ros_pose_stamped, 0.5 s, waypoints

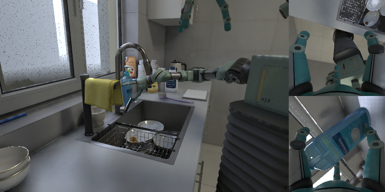R 430 -751 338, 65 -63 -44, 45 77 -45, 142, tips 0 -82 147, 71 41 147, -71 41 147. L 449 -68 686, 0 0 -100, 0 -100 0, 142, tips 0 82 147, 71 -41 147, -71 -41 147. Camera 799 368 635, -38 -88 -28, -92 39 2
right_pose: {position: {x: 0.4297, y: -0.7509, z: 0.3385}, orientation: {x: 0.104, y: 0.841, z: -0.320, w: 0.423}}
right_gripper: {position: 0.1421}
right_thumb: {thumb_x: 0.0000, thumb_y: -0.0818, thumb_z: 0.1466}
right_index: {index_x: 0.0707, index_y: 0.0408, index_z: 0.1467}
right_middle: {middle_x: -0.0707, middle_y: 0.0408, middle_z: 0.1467}
left_pose: {position: {x: 0.4490, y: -0.0680, z: 0.6861}, orientation: {x: -1.000, y: 0.000, z: 0.001, w: 0.000}}
left_gripper: {position: 0.1421}
left_thumb: {thumb_x: 0.0000, thumb_y: 0.0820, thumb_z: 0.1466}
left_index: {index_x: 0.0711, index_y: -0.0411, index_z: 0.1465}
left_middle: {middle_x: -0.0711, middle_y: -0.0410, middle_z: 0.1465}

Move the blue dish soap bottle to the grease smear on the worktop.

right_pose: {position: {x: 0.4296, y: -0.7508, z: 0.3385}, orientation: {x: 0.104, y: 0.841, z: -0.320, w: 0.423}}
right_gripper: {position: 0.1055}
right_thumb: {thumb_x: 0.0000, thumb_y: -0.0558, thumb_z: 0.1524}
right_index: {index_x: 0.0707, index_y: 0.0408, index_z: 0.1468}
right_middle: {middle_x: -0.0438, middle_y: 0.0255, middle_z: 0.1523}
left_pose: {position: {x: 0.4491, y: -0.0681, z: 0.6860}, orientation: {x: -1.000, y: 0.000, z: 0.000, w: 0.000}}
